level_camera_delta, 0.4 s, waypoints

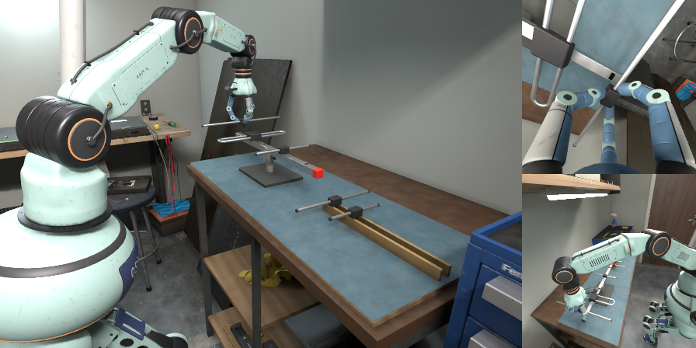R -64 237 1218, 0 100 1, -49 -1 87, 23, tips 0 -13 145, 20 11 145, -19 11 146. Base. Camera 396, 0 35 94, 100 0 0

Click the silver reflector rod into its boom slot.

R498503499499500500485t500523486i468482479m532482477
